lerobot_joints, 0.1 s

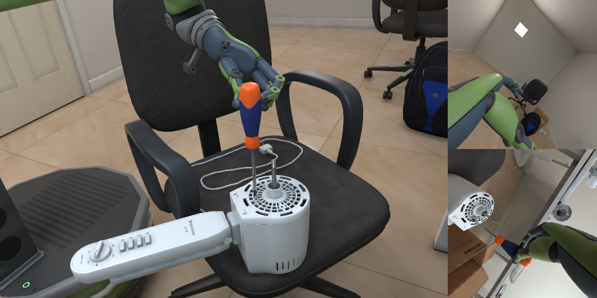R joints 102 61 28 123 26 -103 -108, 9 -721 775, -89 -42 -18, 46 -85 -26, 21, tips 27 49 144, 23 87 145, 6 83 146. L joints -21 51 0 139 -4 -83 56, 533 -87 1014, 38 -88 -27, -92 -36 -12, 118, tips 15 27 141, 23 -110 144, 6 -110 144. Torso joints 525. Camera -432 -980 987, 72 47 -52, 50 -86 -10
{"right_j1.pos": 101.7, "right_j2.pos": 61.0, "right_j3.pos": 28.1, "right_j4.pos": 123.1, "right_j5.pos": 26.3, "right_j6.pos": -102.8, "right_j7.pos": -108.0, "right_grip.pos": 18, "right_thumb_x.pos": 26.5, "right_thumb_y.pos": 49.3, "right_thumb_z.pos": 144.5, "right_index_x.pos": 23.3, "right_index_y.pos": 87.4, "right_index_z.pos": 145.4, "right_middle_x.pos": 6.1, "right_middle_y.pos": 83.0, "right_middle_z.pos": 146.4, "left_j1.pos": -20.7, "left_j2.pos": 51.5, "left_j3.pos": 0.3, "left_j4.pos": 139.0, "left_j5.pos": -4.3, "left_j6.pos": -82.8, "left_j7.pos": 55.8, "left_grip.pos": 100, "left_thumb_x.pos": 15.1, "left_thumb_y.pos": 27.5, "left_thumb_z.pos": 140.9, "left_index_x.pos": 23.2, "left_index_y.pos": -110.2, "left_index_z.pos": 143.8, "left_middle_x.pos": 6.1, "left_middle_y.pos": -110.3, "left_middle_z.pos": 143.7, "t1.pos": 524.9}

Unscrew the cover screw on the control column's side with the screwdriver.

{"right_j1.pos": 101.6, "right_j2.pos": 61.4, "right_j3.pos": 27.4, "right_j4.pos": 123.1, "right_j5.pos": 24.9, "right_j6.pos": -102.8, "right_j7.pos": -107.5, "right_grip.pos": 5, "right_thumb_x.pos": 27.1, "right_thumb_y.pos": 84.6, "right_thumb_z.pos": 131.9, "right_index_x.pos": 23.1, "right_index_y.pos": 65.4, "right_index_z.pos": 142.6, "right_middle_x.pos": 6.0, "right_middle_y.pos": 67.6, "right_middle_z.pos": 142.7, "left_j1.pos": -20.7, "left_j2.pos": 51.5, "left_j3.pos": 0.3, "left_j4.pos": 139.0, "left_j5.pos": -4.3, "left_j6.pos": -82.8, "left_j7.pos": 55.8, "left_grip.pos": 100, "left_thumb_x.pos": 15.1, "left_thumb_y.pos": 27.5, "left_thumb_z.pos": 140.9, "left_index_x.pos": 23.2, "left_index_y.pos": -110.2, "left_index_z.pos": 143.8, "left_middle_x.pos": 6.1, "left_middle_y.pos": -110.3, "left_middle_z.pos": 143.7, "t1.pos": 524.9}
